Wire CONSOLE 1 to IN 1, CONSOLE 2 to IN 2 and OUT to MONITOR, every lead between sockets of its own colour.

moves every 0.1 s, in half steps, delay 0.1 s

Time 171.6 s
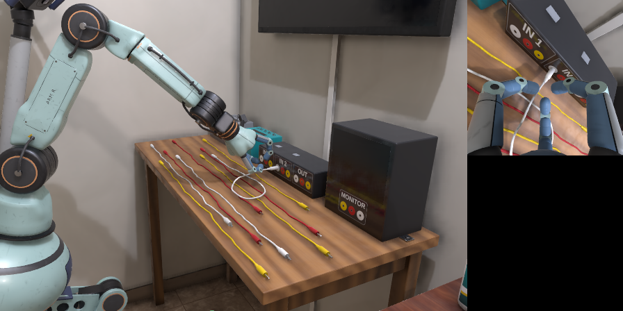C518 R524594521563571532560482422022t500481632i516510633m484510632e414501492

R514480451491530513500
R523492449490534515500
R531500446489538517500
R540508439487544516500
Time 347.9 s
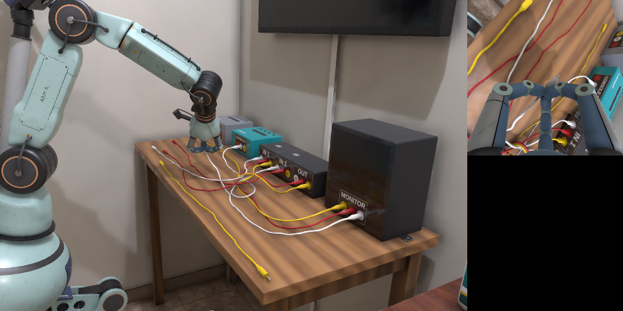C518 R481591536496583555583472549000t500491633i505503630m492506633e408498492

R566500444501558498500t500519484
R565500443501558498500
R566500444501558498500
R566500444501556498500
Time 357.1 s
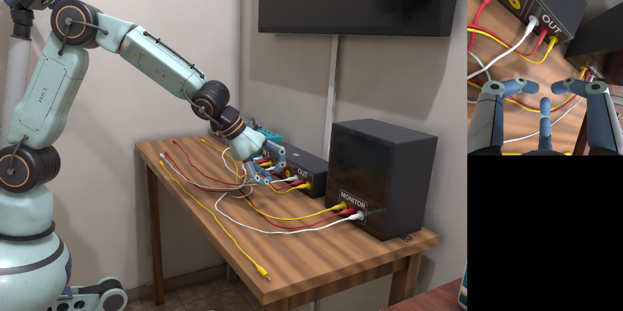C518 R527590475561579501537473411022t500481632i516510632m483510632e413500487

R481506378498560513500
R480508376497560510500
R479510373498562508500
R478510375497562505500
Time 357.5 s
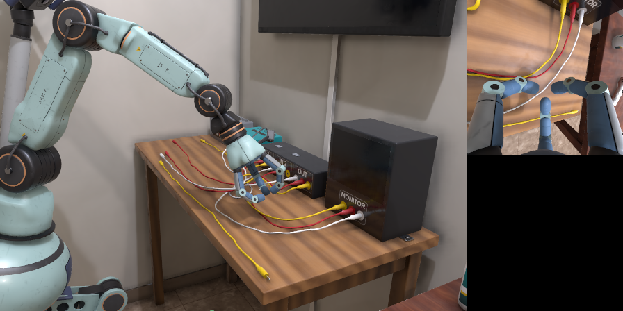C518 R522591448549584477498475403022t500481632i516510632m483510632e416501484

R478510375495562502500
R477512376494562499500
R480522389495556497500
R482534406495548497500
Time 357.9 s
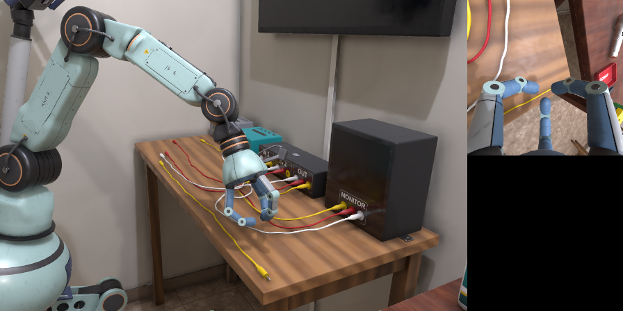C518 R516593421533584457457473414022t500481632i516510632m484510632e422504479

R489540438496532498500
R495540470498516499500
R500526491
R500510500
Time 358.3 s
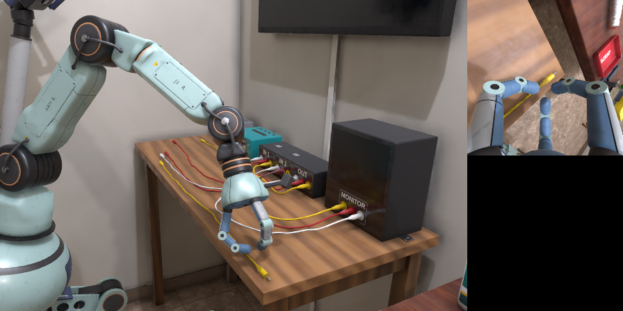C518 R514601410525583450440472425022t500481632i516510632m484510632e429509474

hold
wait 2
R501502498
R501504494
R502506492502500501500
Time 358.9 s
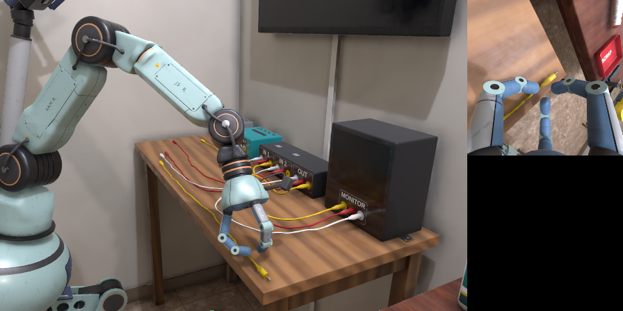C518 R514602410525583449440472425022t500481632i516510632m484510632e429510474

R502506492
R502508492502502501500
R502508492
R501506494
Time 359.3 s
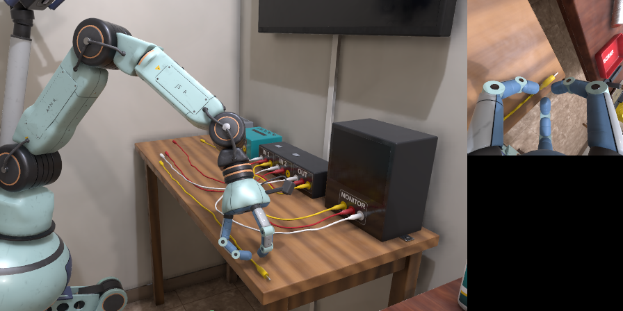C518 R515603408524583450440472425022t500481632i516510632m484510632e431511473

R501506494502500501500
R501508494
R501510494
R500510496
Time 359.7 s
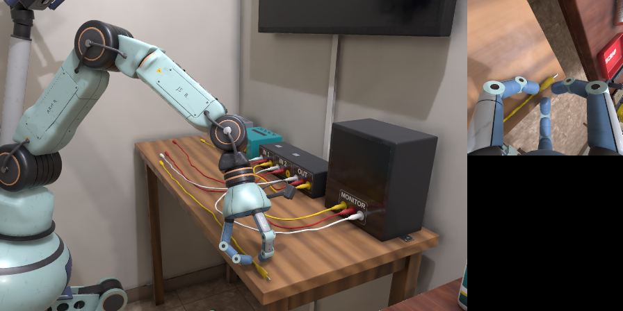C518 R515605407523584451440473425022t500481632i516510632m484510632e432512471

R501510498
R500510500
R500510500
R500510500
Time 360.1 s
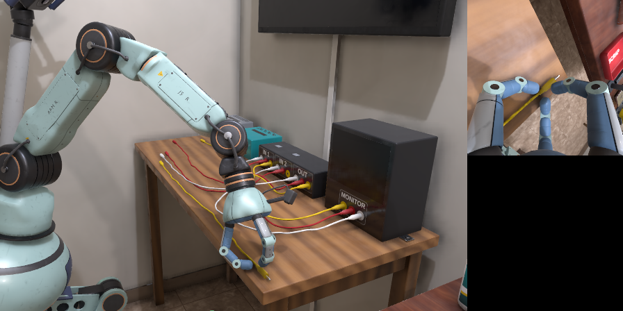C518 R515607406523584451440473425022t500481632i516510632m484510632e433513471

R500500500
hold
hold
hold
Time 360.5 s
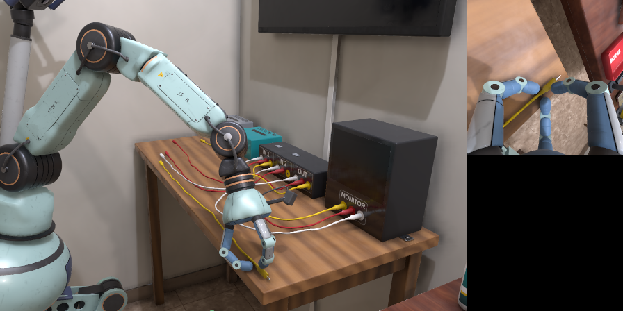C518 R515607406524584451440473425022t500481632i516510632m484510632e433513471

hold
Rt500500501
Rt500501501i498499500m502499500
Rt500504500i496498500m504497500
R500502500t500505500
R500504500t500505500i496497500m504497500
R500504500t500504500i496497500m504498500
R500506500t500504500i496497500m504498500
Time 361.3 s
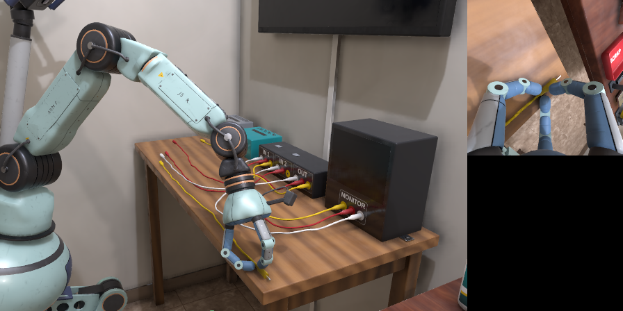C518 R515608406524584451440473425013t500486633i513508632m487507632e433513471

R500506500t500504500i496498500m504498500
R500508500t500505500i500501500m504497500
R500510500t500500499m502499500
Rt500502498i496498498m503498497
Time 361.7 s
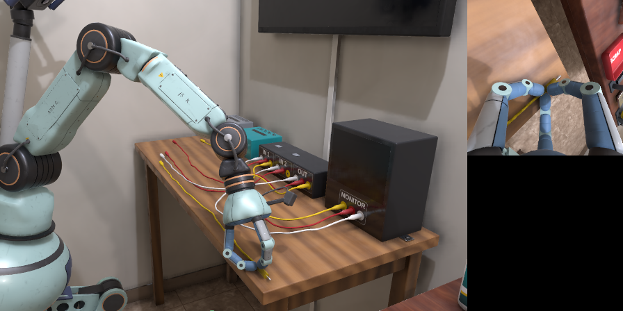C518 R515608406524584451440473425006t500490633i511506633m491506633e433513471

Rt500503497i493496497m505496496
hold
Rt500504498
Rm505496496
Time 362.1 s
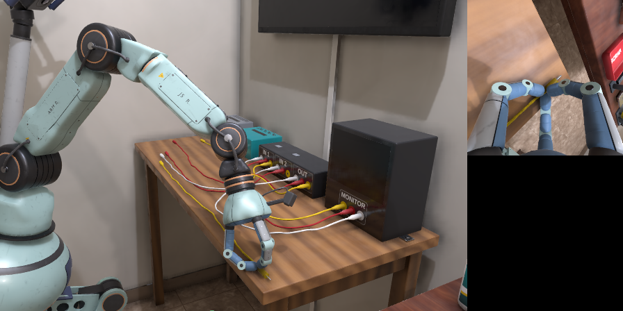C518 R515608406524584451440473425005t500490632i509505630m492506633e433513471

Rt500505497i497498499m506495495
Ri497498499
R498494499t500506496i496498498m507494494
R500476500500496500500i496497498m508494494
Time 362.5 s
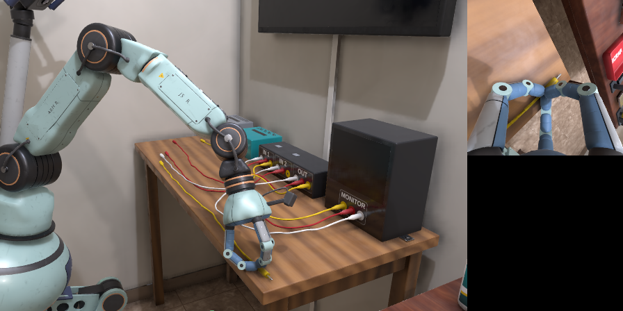C518 R515608407524584451440473425001t500491632i506503629m492506633e433513471

R502458505504482497500t500507496i495497497m509493493
R502448514507466495500t500508495i494497496m510493492
R500446518510454494500i493496496
R502444519511446492500t500509494i493496495m511492490
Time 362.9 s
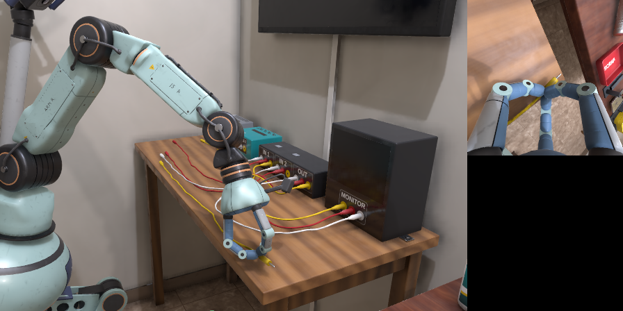C518 R515601408531585457450476417001t500491633i506503629m492506633e428509472

R503444524511442492500i492495495m512491490
R503446529512442490500t500510493i491495494m513491489
R506450546513442491500i491495493m513490488
R509456567513442491500t500511492i490494492m514490487
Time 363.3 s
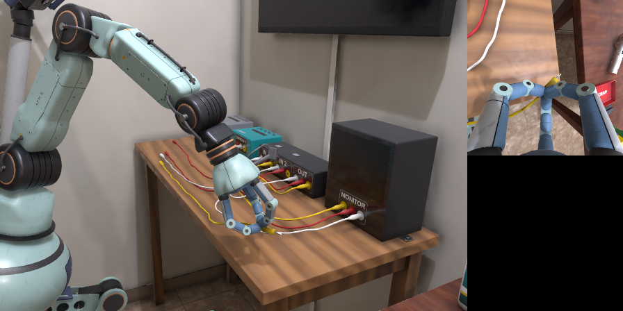C518 R516589414549585480486485402001t500491633i505503630m492506633e420503472

R510472595512448495500t500512491m515489486
R509490619511454496500i489494491
R509506628510464498500t500513490m516489485
R509514632509470500500i488493490m517488484
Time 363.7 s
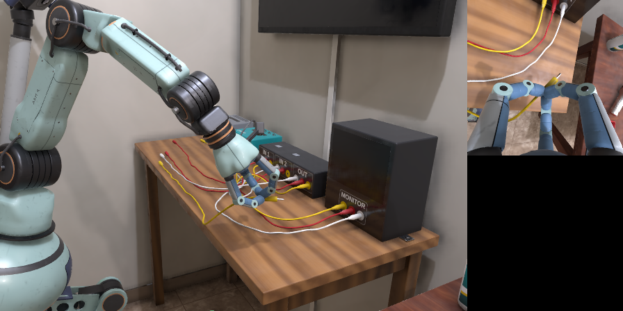C518 R518583434556583507523493403001t500491633i505503630m492506633e416501475

R509516632508474502500
R508516632508476502500t500514489i487492489m518487483
R509516630506476501500t500515489i486492488m518487482
R509516632506474501500t500515488i485491487m519487481
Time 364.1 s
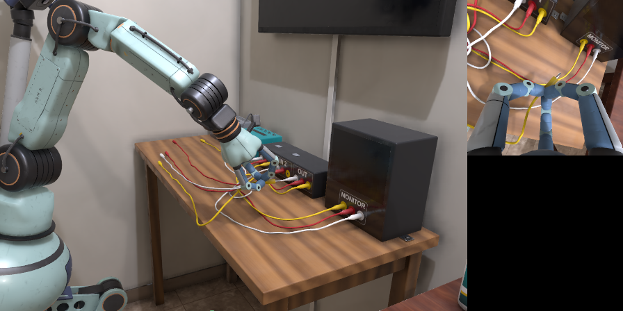C518 R520585462553582522542498409000t500491633i505503630m493507634e415500481

R510516631507474499500t500516487m520486480
R509516630509474500500i484491486m520486479
R512522618506478501500t500517486i484490485m521486478
R517530600504482500500
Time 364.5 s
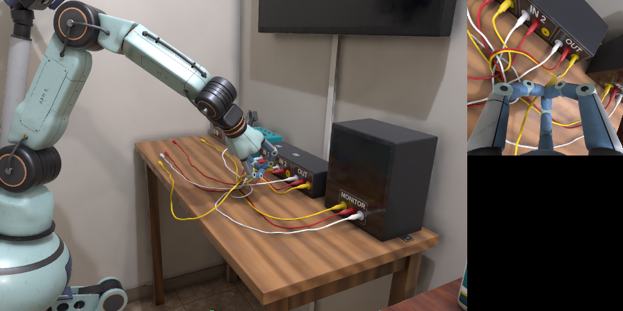C518 R522589491547581535558501419000t500491633i505503630m493507634e416501485

R522540567504488500500i482490484m522485477
R525542535t500518485i482489483m522485476
R523538516
R520528510t500515488i486491487m519487481
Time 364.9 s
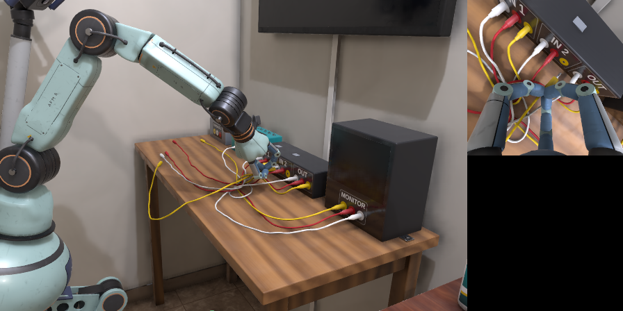C518 R527597507543580541565503424000t500491633i505503630m493507634e423506487

R513516506t500515489i486492488m518487482
R507506504
R504502502
hold
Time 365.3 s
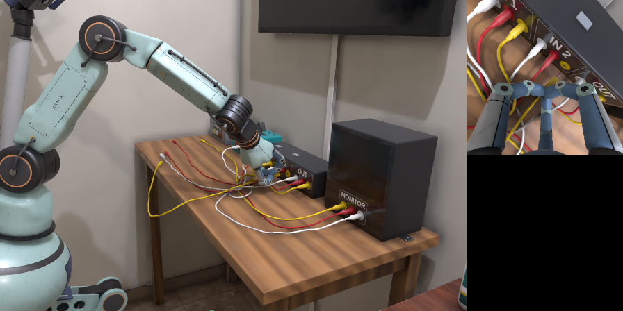C518 R530601508544580541565504424000t500492633i505503630m493507634e427508488

hold
hold
R502500501499498502500
R505500503498496504500
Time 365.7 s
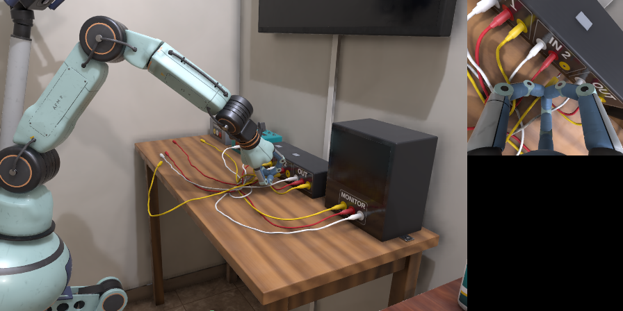C518 R530601508544580541565504424000t500492634i505503630m493507634e427509488

R508500502497496505500
R510500503496496507500
R509500505496496507500
R509502505497496505500
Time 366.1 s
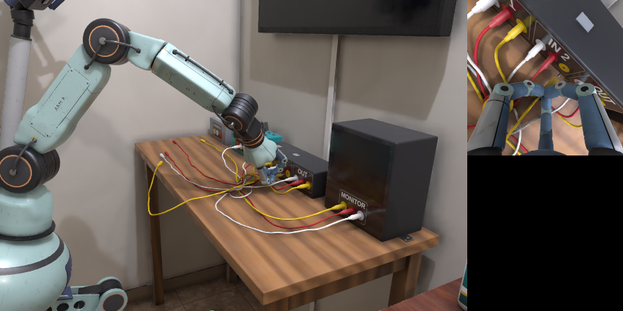C518 R531601509539582541567505426000t500492634i505503630m493507634e430510488

R510500503498496504500
R510500503
R509500505
R509500505
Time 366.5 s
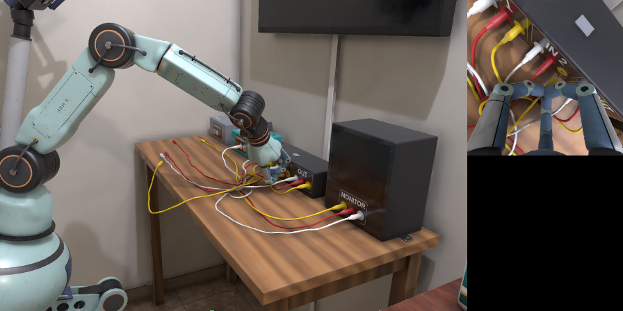C518 R533601510536584540569506428000t500492634i505503630m493507634e432512488

R509500505
R511500505
R500500500t500516487i484490486m521485479
Rt500517485i483490484m522485477
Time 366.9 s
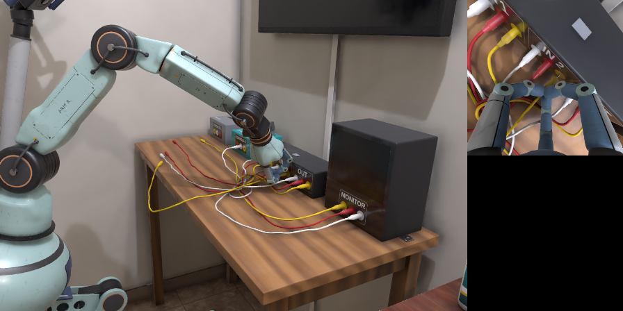C518 R535601510536584541569506428000t500492634i505503630m493507634e433513488

hold
hold
hold
hold
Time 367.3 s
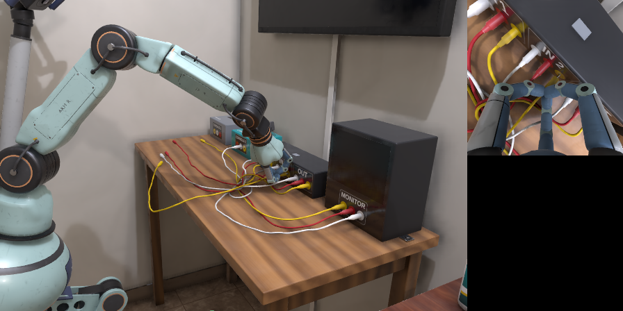C518 R534601510536584541569506428000t500492633i505503630m494507634e433513488

Rt500516487i484490486m519485479
R500500500501500498500t500516488m519485480
R502500501505500491500t500516487m520485478
R504500502507500481500i483490485
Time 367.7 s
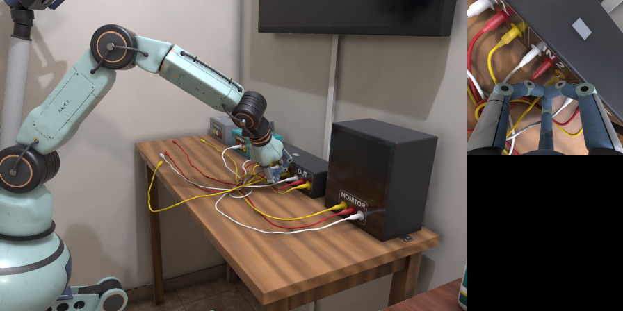C518 R534601510537583541569505428000t500492633i505503630m494507635e433513488

R505500503509500478500
R505502503509500478500t500518485i481489482m522484475
R505502503507500477500i482490483m521484476
R507500504506500479500t500519484i480488480m524483473
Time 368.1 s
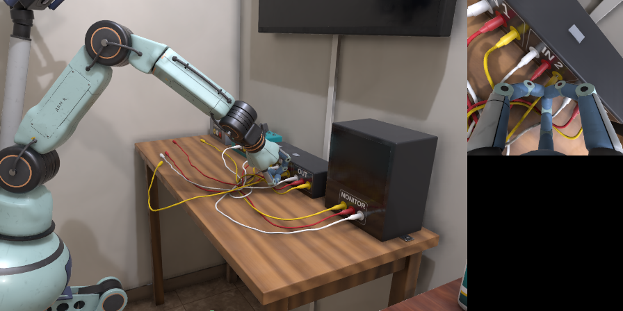C518 R535601511549574546569499428000t500492633i505503631m493507635e430511487

R511500505505500487500t500521482i478487477m526482469
R516500508t500522480i477487475m527481467
R519502512
R521502513t500522481
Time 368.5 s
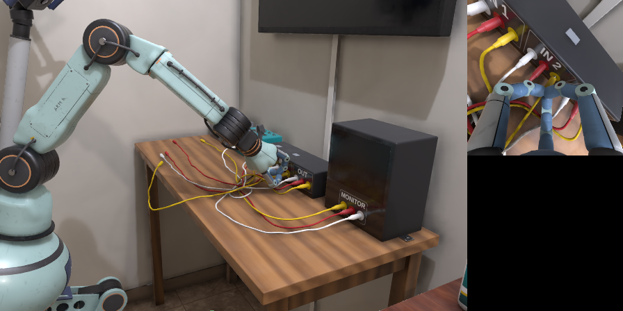C518 R536601511555569547569495427000t500492633i505503631m493507635e430510487

R521502511
R502502501
hold
hold
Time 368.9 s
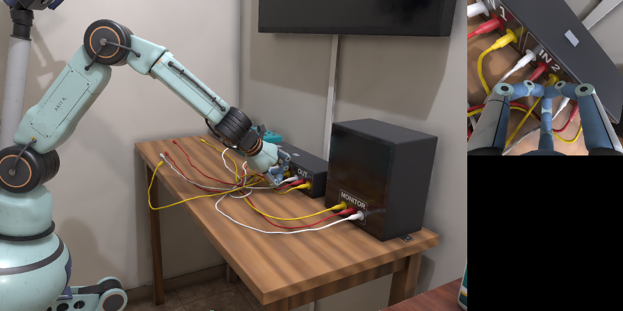C518 R537601511555569547569495427000t500492633i505503631m493508635e430510487

hold
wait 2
R500500500500500500500
hold
hold
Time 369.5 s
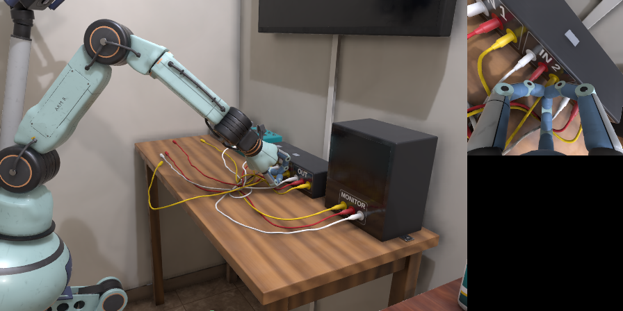C518 R537601511555569547568495427000t500492633i505503631m493508635e430510488

hold
Rt500521481i478487476m526481468
Rt500512488i487492486m517487479
Rt500498496i502500497m501496492
Rt500489499i511506501m491502497
R500500500t500489500i513507503m489502498
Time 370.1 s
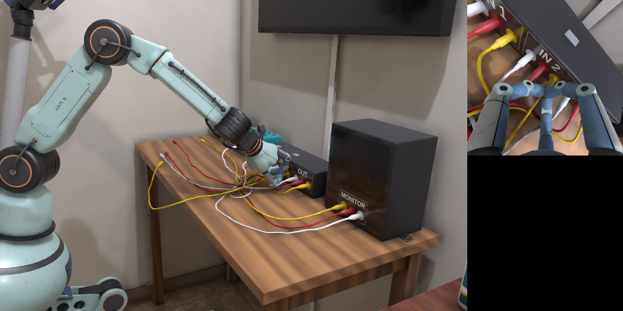C518 R537601511555569547568495427001t500490632i506503629m493507633e430510487

Rt500489502i510506504m488504501
Rt500496501m490503501
R500500500t500499500
R498500499t500501500m495502501
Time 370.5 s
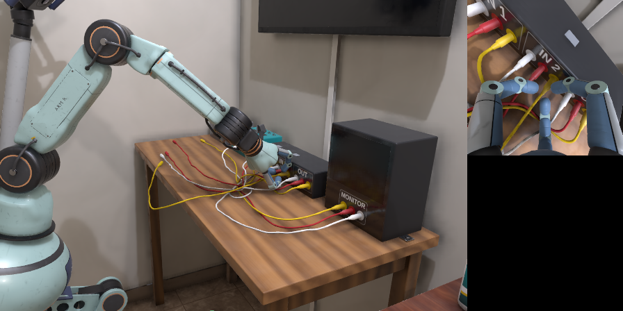C518 R537601511555569547569495427023t500480632i517509633m482510631e430510487

R493500496
R487498494m498501502
R482492491
R477482488m500500502
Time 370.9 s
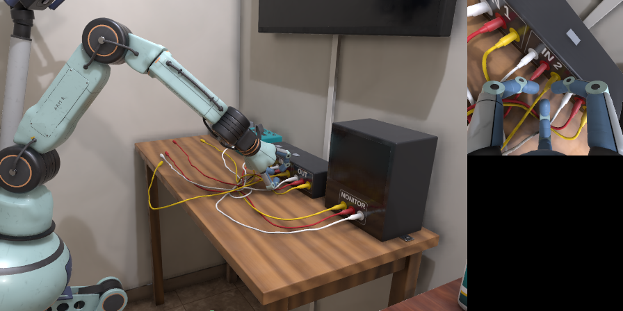C518 R535600510555569547569495428024t500481632i517509633m480511632e429510487

R471464486
R461454489500494500500m501499500
R436456506497478496500m503499499
R418468526492462494500
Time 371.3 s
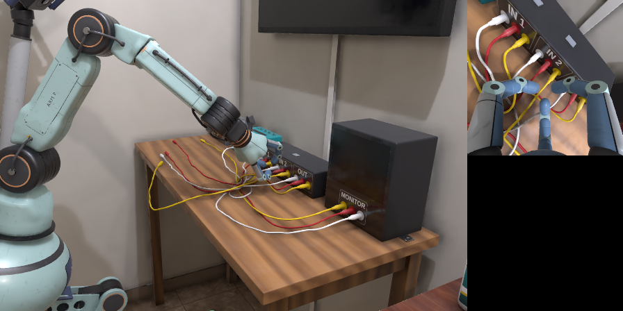C518 R527592508554568549571494430024t500481632i517509633m481510634e422505487

R408484541490450493500
R404498552490442493500
R405506555491440491500
R405508555491440491500
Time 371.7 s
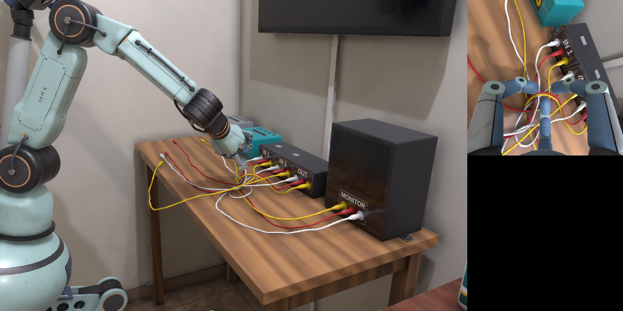C518 R506590518538569561591485461023t500481632i517509633m483510633e412499488

R402506556488440492500
R402506556488440492500
R402506556488438492500
R403506554490440493500
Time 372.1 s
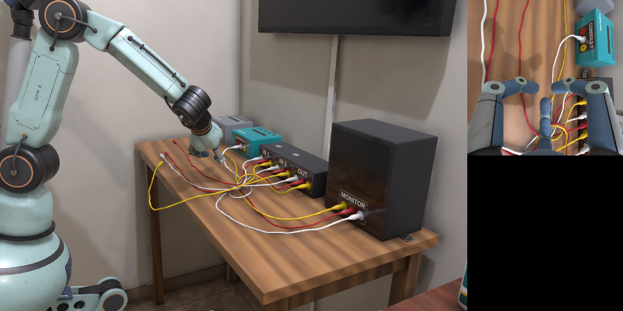C518 R485591530515573567597476505023t500481632i517509633m483510633e405497490

R400506557490440493500
R402506556489440490500
R402508556488438492500
R406510553490440493500
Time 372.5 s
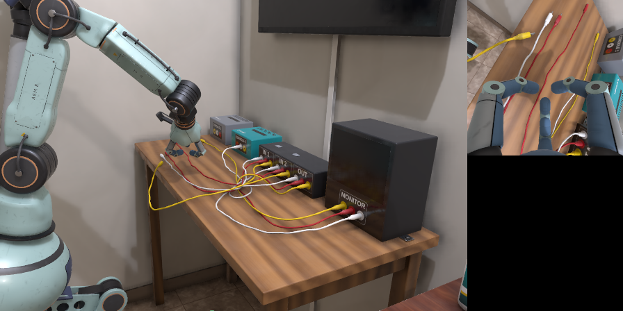C518 R463593542492578562584472547023t500481632i517509633m483510633e399495491

R416522547490448493500
R432532537492458494500
R460538522496476498500
R485534508500490500500
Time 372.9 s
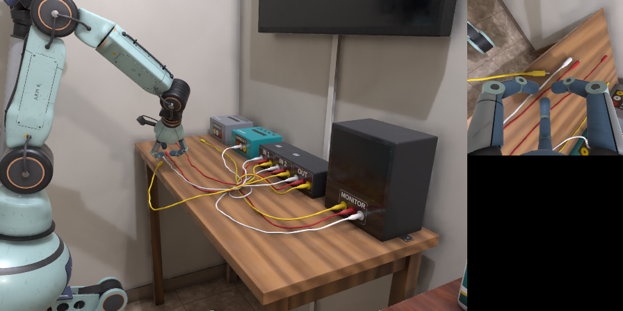C518 R446598550476583550561472574023t500481632i517509633m483510633e397495491

R497520501
hold
R500500500
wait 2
R500484500
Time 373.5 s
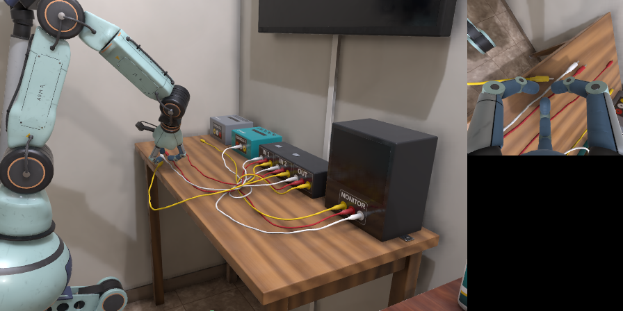C518 R445602551475583550559472576023t500481632i517509633m483510633e400495492

R500466500500502500500
R496456498500512500500
R493458496500524500500
R490472493500540500500
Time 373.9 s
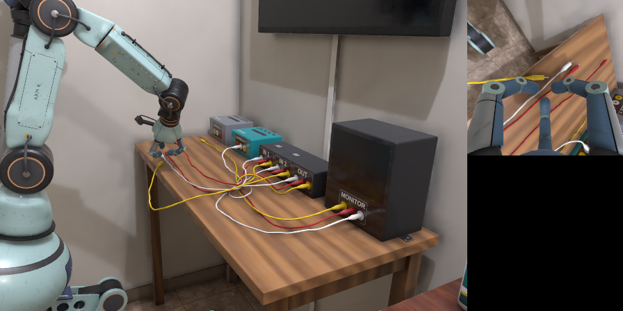C518 R445596551477583551562472573023t500481632i517509633m483510633e395494490

R487492491500550500500
R485504490500554500500
R485510490498554499500
R487522491498548499500
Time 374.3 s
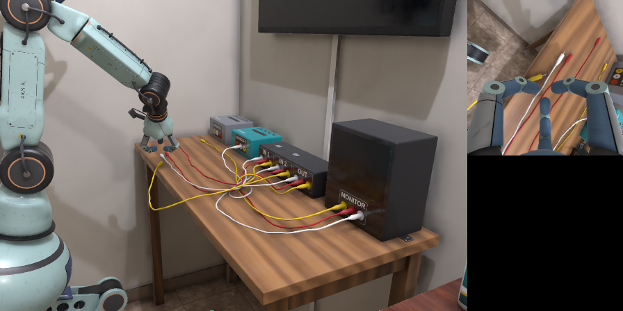C518 R443593549495583556583472548023t500481632i517509633m483510633e382491484

R487534494500540500500
R493536496500524500500
R497532496500510500500
R498522499
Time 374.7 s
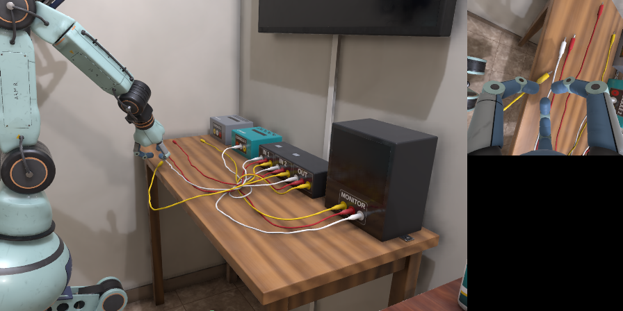C518 R441599548512583555593472522023t500481632i517509633m483510633e377491481

hold
R500500500
hold
hold
hold
